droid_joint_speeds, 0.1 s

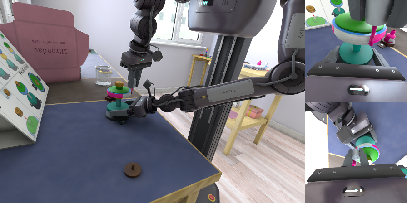R joints 97 13 -122 101 -71 2 -106, 403 -91 989, -4 -20 -98, 98 19 -8, 18. L joints 12 17 -68 76 10 3 -158, 442 -126 877, 60 -74 -31, -78 -63 0, 90. Torso joints 888. Base. Camera 720 385 1173, -61 -68 -40, -77 62 12

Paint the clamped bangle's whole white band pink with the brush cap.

[0.00, -0.01, -0.02, 0.00, 0.02, 0.00, 0.01, 0.89, 0.00, -0.01, 0.00, -0.01, 0.00, 0.01, 0.00, 0.24, 0.004, 0.000, 0.000, 0.00]
